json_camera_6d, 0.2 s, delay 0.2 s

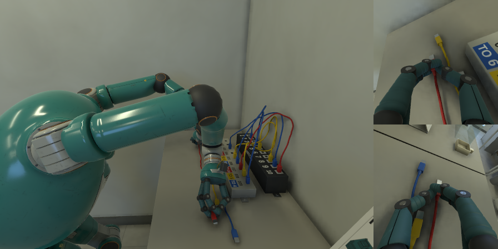R 86 262 616, -2 84 -55, -92 -23 -32, 0, tips 0 -7 142, 12 -3 141, -12 15 147. L 71 94 1086, -2 33 94, 92 37 -11, 0, tips 0 7 143, 12 3 141, -12 -15 147. Base. Camera 479, -1 -94 -33
{"right": {"position": [0.086, 0.262, 0.616], "rotation": [0.394, -0.494, -0.775, -0.919, -0.232, -0.319], "gripper": 0.000, "thumb": [0.000, -0.007, 0.142], "index": [0.012, -0.003, 0.141], "middle": [-0.012, 0.015, 0.147]}, "left": {"position": [0.071, 0.094, 1.086], "rotation": [0.388, -0.867, 0.314, 0.922, 0.372, -0.111], "gripper": 0.000, "thumb": [0.000, 0.007, 0.143], "index": [0.012, 0.003, 0.141], "middle": [-0.012, -0.015, 0.147]}, "base": [0.000, 0.000, 0.000]}

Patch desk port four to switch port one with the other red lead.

{"right": {"position": [0.087, 0.229, 0.617], "rotation": [0.313, -0.454, -0.834, -0.949, -0.183, -0.257], "gripper": 0.000, "thumb": [0.000, 0.000, 0.139], "index": [0.012, -0.004, 0.141], "middle": [-0.012, -0.002, 0.140]}, "left": {"position": [0.077, 0.056, 1.073], "rotation": [0.261, -0.870, 0.418, 0.965, 0.249, -0.085], "gripper": 0.000, "thumb": [0.000, -0.002, 0.140], "index": [0.012, 0.004, 0.142], "middle": [-0.012, 0.003, 0.140]}, "base": [0.000, 0.000, 0.000]}
